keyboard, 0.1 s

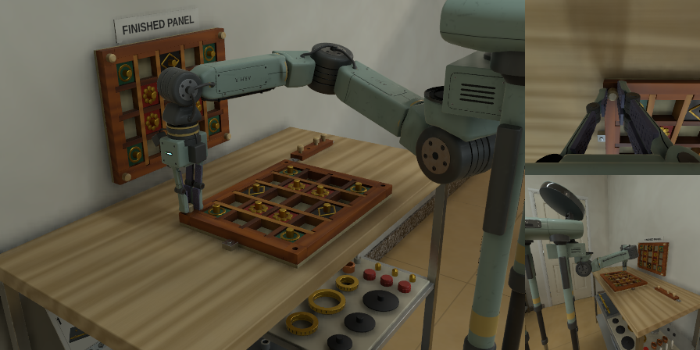R -170 495 1077, -1 100 0, 62 1 79, 16. Base. Camera 548, -1 38 93, 100 3 0

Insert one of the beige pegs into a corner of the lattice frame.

> f2 s1 x15
